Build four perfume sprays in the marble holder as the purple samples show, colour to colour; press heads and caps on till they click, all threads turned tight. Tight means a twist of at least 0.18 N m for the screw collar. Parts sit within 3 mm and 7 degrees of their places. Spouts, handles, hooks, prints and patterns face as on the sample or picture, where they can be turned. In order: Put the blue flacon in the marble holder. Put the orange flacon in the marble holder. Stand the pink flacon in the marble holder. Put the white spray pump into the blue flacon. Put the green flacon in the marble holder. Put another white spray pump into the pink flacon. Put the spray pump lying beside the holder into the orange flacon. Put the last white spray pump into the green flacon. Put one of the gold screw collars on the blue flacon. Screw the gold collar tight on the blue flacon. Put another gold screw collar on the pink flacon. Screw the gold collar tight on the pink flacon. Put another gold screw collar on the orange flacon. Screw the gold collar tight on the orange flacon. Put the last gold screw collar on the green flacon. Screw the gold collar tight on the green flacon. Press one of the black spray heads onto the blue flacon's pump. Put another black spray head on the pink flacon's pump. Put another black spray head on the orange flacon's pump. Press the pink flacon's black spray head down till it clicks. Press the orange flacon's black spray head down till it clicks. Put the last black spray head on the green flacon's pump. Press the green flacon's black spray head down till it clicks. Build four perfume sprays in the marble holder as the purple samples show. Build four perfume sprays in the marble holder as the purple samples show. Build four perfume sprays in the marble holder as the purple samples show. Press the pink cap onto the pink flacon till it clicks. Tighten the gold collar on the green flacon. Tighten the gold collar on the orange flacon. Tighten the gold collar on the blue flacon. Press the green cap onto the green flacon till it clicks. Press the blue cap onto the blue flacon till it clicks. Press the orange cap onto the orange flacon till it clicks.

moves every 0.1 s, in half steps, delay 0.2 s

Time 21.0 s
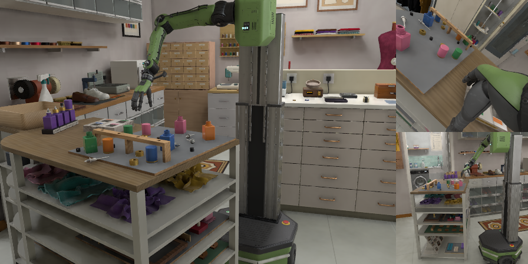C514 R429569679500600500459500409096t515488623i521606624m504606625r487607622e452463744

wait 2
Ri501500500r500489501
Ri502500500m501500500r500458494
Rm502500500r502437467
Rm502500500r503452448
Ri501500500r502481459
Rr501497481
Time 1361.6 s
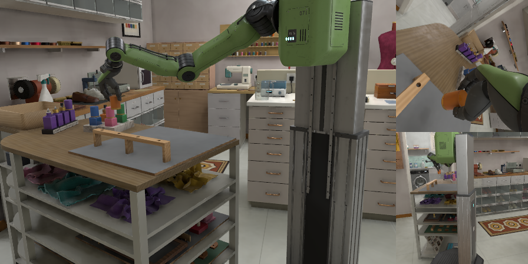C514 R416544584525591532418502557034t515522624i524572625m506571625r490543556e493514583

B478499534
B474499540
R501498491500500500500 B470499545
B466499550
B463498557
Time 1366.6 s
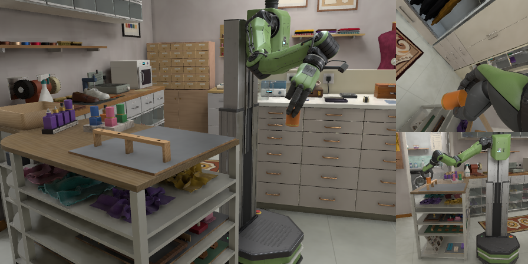C514 R570544500463591519458502409033t515523624i524571625m507570625r490543556e559513575

B500501456
B500501449
B500501443
R499500502 B499500437
Rt502516496m499493498 B500500431
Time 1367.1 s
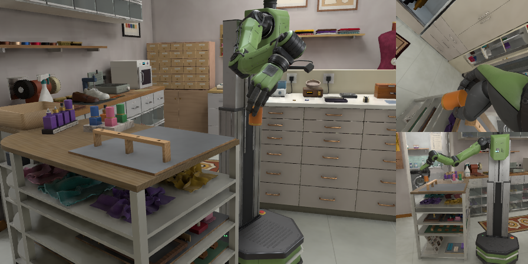C514 R540544503467591524445502417033t515523624i524571625m507570625r490543556e543512579

B500500427
R500500500 B500500423
B499500420
R499498502t502512498i499492499m500495499 B499500416
Rt501511498i499493499m500496499 B499500413
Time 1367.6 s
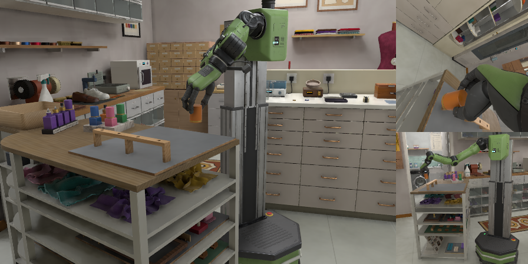C514 R493544519474591532425502433033t515523624i524571625m506570625r490543556e516512591

B500500411
B500500411
B500500410
B499500410
B499500410
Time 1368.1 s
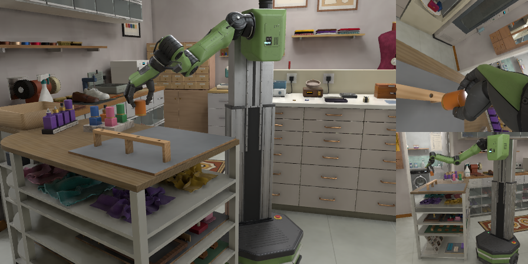C514 R443543554485591538409502460034t516522624i524571625m506570625r490543556e487512615

B499500412
B500500414
B500500417
B500500421
B499500424
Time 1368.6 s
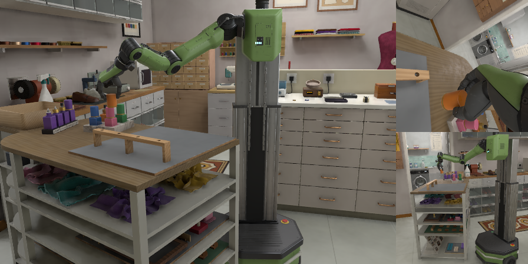C514 R406543603498591541401502490034t516522624i524571625m506570625r490543556e467512647

B499500429
B499500433
R503498500 B500500439
B500500445
B500500452
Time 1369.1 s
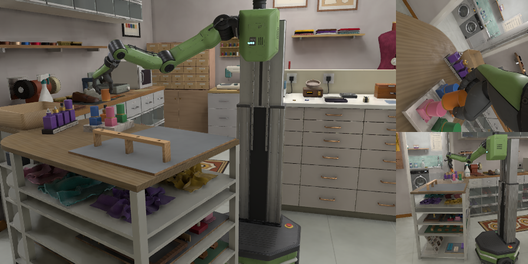C514 R389543649508591540401502515034t516522624i524571625m506570625r490543556e458512678

R501500498 B500500459
B500500465
R501500498 B500500472
B499500479
R502498497 B500500487
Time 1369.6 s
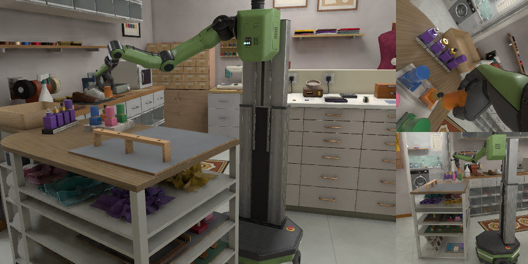C514 R384543679514591538405502530034t516522624i524571625m506570625r490543556e457512698

R502498497t499511498
hold
hold
R493506493499494502500 B500500500
R485514487499488502500
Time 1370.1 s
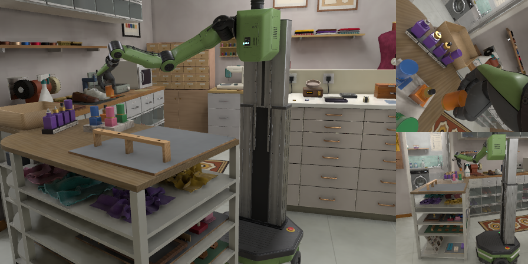C514 R384543684515591538406502533034t514522624i524571625m506570625r490543556e457512703

R481522482496484502500
R480526479498484503500
R485528482498486503500t502511498
R492528490
R498518496
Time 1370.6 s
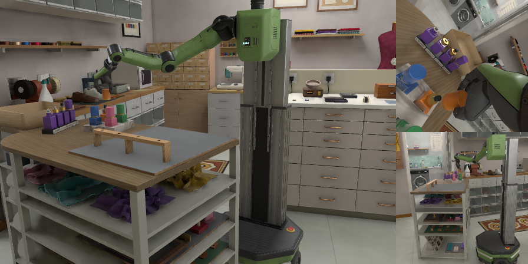C514 R380548681509592537403501523034t514522624i524571625m506570625r490543556e458514701

hold
R500500500500500500500
hold
R500500497500498500500
R496506495500494500500
R494512491500492500500
R496518492500492500500
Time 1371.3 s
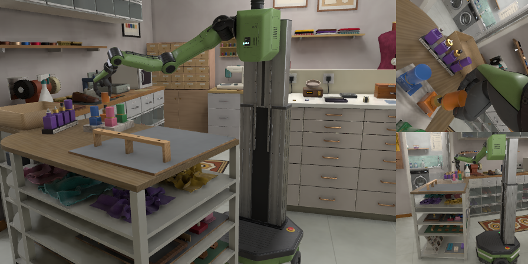C514 R379551680508593537402501520034t515522624i524571625m506570625r490543556e459515701

R499520494
R501522498500498500500
R500520500500498500500
R500518500
R500516500500498500500
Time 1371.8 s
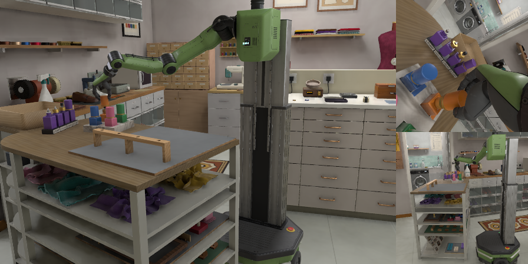C514 R378556679507593537401501515034t515522624i524571625m506570625r490543556e460516700

R501514498500498500500
R501512498
R500510500500498500500
R500508500
hold
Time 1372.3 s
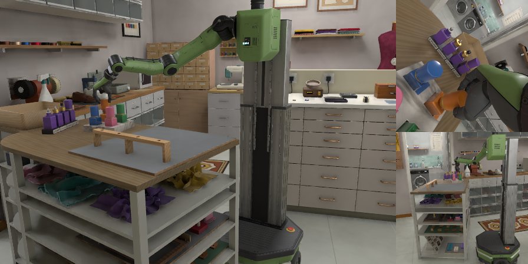C514 R378560679506593537401501513034t515522624i524571625m506570625r490543556e460518700

hold
R502500501
hold
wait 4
R497500500
hold
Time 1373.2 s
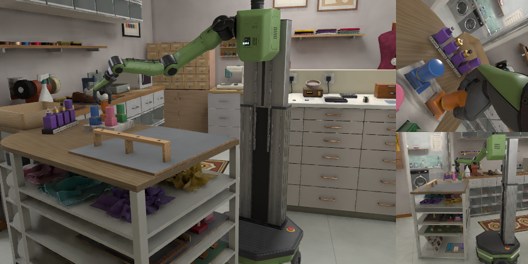C514 R378561679506593538401501513034t515522624i524571625m506570625r490543556e461518700

hold
R500500500
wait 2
R500504500
R500510500500498500500
R503514500
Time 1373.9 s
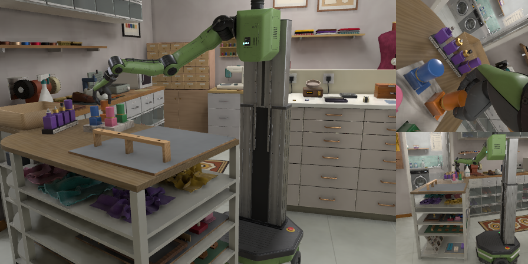C514 R378561679506593537401501513034t515522624i524571625m506570625r490543556e461518700

R503512500500498500500
R500510500
R500506500500498500500
hold
hold
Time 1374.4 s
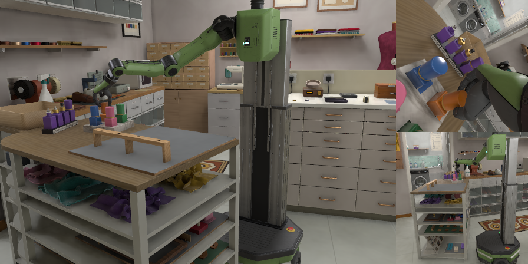C514 R378564679505593537401501512034t515522624i524571625m506570625r490543556e461519700

hold
R500502500t503514497i499491498
R502506501t503517496i498490497m500494498
R502508501m500493498
R502510501t502518496i499489498
R500512503t502521495i499488497m500492498
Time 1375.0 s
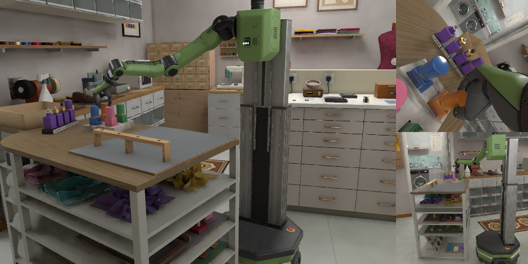C514 R378565679505593538401501511034t515522624i523571625m506570625r490543556e461519700

R500514503t503524494i499486497m500491498
R502516504t503526492i499485496m500490497
R502518504
R502520504
Rt504525493i498485496
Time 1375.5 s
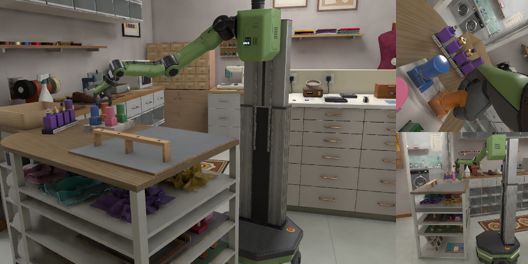C514 R378566679504593537401500511032t515523624i523570625m506569625r490543556e461519700

hold
R500518503
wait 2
R499520502500500497500t505533489i498482495m500487496
R497524500t506534488i498481494m500486495
R497526500498500499500t506535488
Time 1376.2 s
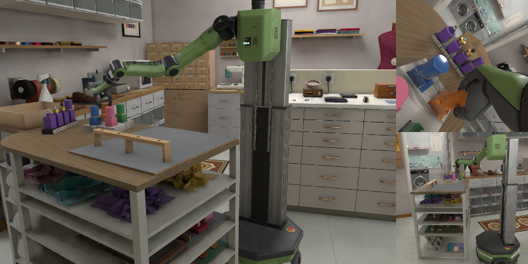C514 R378566679504593537401500511032t514523624i523570625m506569625r490543556e462519700

R499526502
hold
Rt506535487i498484496m500485494
hold
hold
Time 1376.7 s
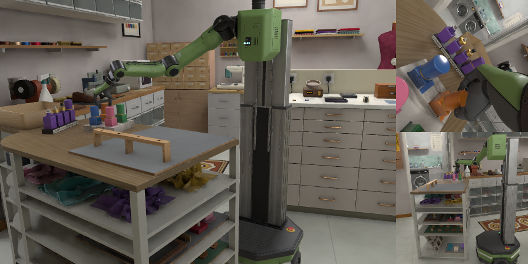C514 R378566679504593536401500511032t513522624i523569624m506568624r490543556e462519700

R498516499
R498508499
R498502496
R498496496
R500496497501500498500
hold
Rt504528492i498486497m499488496
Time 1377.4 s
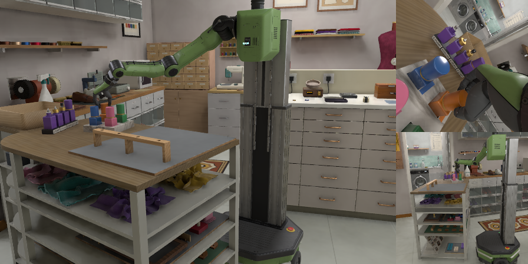C514 R377566679505593536401501511032t513522624i524569625m506568624r490543556e461519700

Rt503525493i498488497m499489497
hold
Rm500489496
Rt502519496i499490498m500492497
Rt501507499i500497499m500497499
Rt500499500i500501500m500501500
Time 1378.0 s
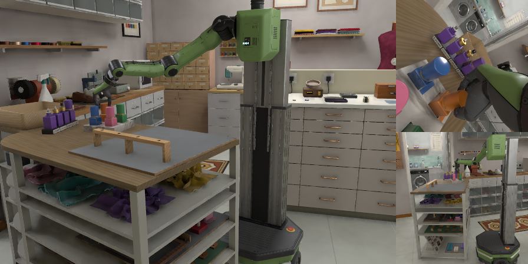C514 R377566678505593537401501511032t513522624i523570625m506569625r490543556e461519700

Rt500499500i500503500m500502500
Rt500498499i500503500m500503500
Rt500497499i500504500m500504500
Rt501491500i500508500m500509500r500498504
Rt501494500i500506500r500499505
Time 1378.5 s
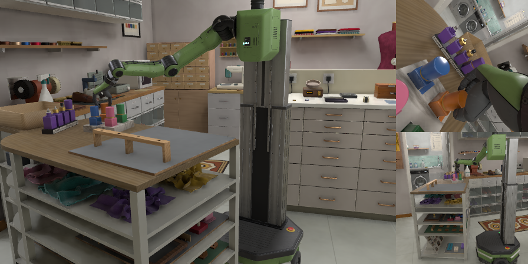C514 R377565679505593537401501511039t513519624i524573625m506572625r490543556e461519700

R500500500t501497500m501505500r500500506
Rr500499506
Rt501501500
Rr500499503
hold
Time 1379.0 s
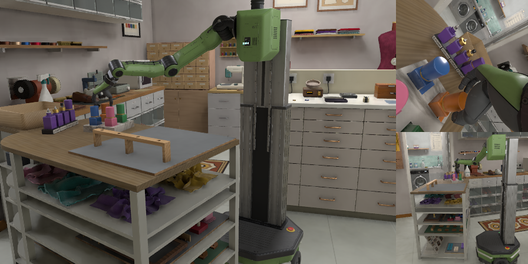C514 R377566679505593537401501511052t514513624i524580625m506580625r490541564e461519700

hold
R500480500500502500500t500492500i500509500m500509500
R502460501502504501500t500491500i500510500
R506436509502510504500m500507500
R513424519504514505500
R520420531504520508500
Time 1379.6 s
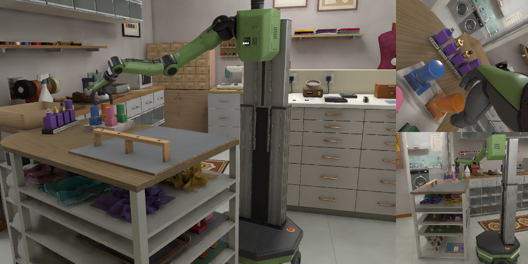C514 R377560679505593537401500513067t515506624i524588625m507588625r490540566e461518700

R527428538506524509500
R530442541506526509500
R529454539506524509500
R523468533504520508500
R521476527505518506500
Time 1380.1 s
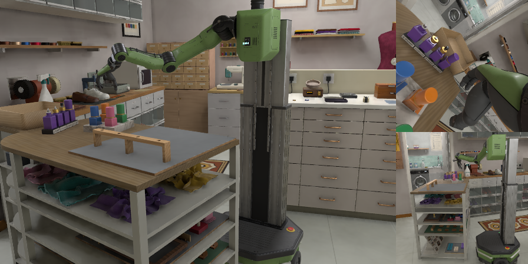C514 R383543687505591540405492531070t515505624i524589625m507589625r490540566e459514708

R517482521504514505500
R511486515503510502500
R506492509502506501500
hold
hold
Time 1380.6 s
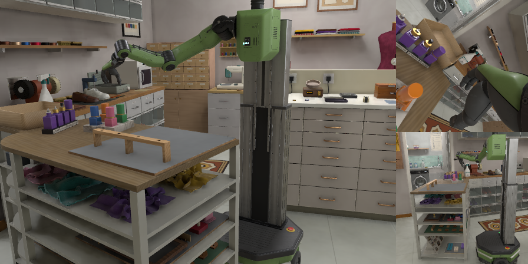C514 R387537693506590542411486542070t515504624i524589625m507589625r490540566e458512713

hold
hold
hold
hold
hold
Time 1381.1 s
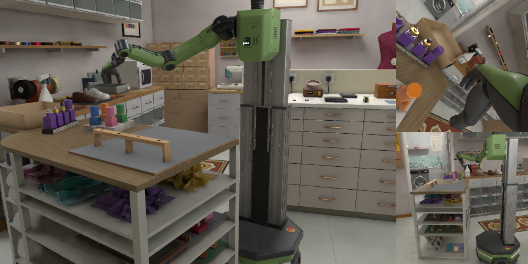C514 R387537693506590542411486543070t515504624i524589625m507589625r490540566e458512713

hold
hold
hold
hold
hold
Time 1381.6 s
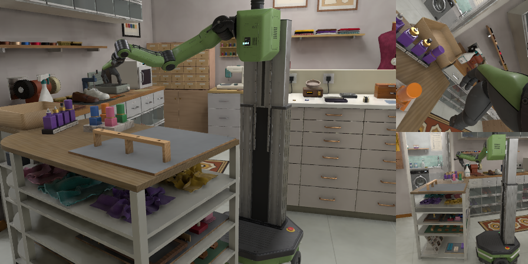C514 R387537693506590542411486543070t515504624i524589625m507589625r490540566e458512713

done
